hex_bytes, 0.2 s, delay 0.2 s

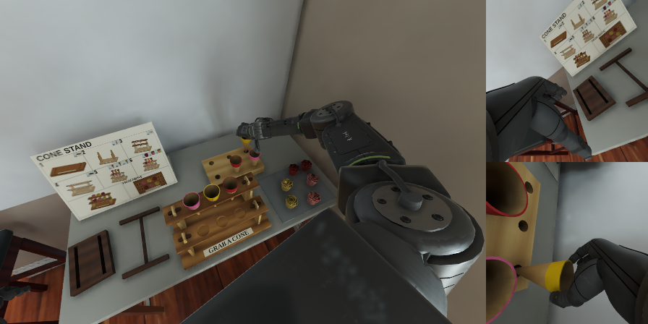R 16 625 648, 20 82 54, -94 0 35, 31, tips 13 9 105, 12 69 105, 5 36 58, -8 34 52, -18 33 46. L -470 513 -7, 0 100 0, 57 0 -82, 81, tips 13 10 103, 18 -89 104, 3 -89 105, -11 -90 102, -24 -88 86. Base. Head -34 52. Camera 776, 0 78 62, 100 0 0

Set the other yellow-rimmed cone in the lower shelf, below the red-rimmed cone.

7FE804800800800800CCB800800800800800800800800800800800800800800800800800800800800800000800800800800800800800800800800800800800800800800800800800800
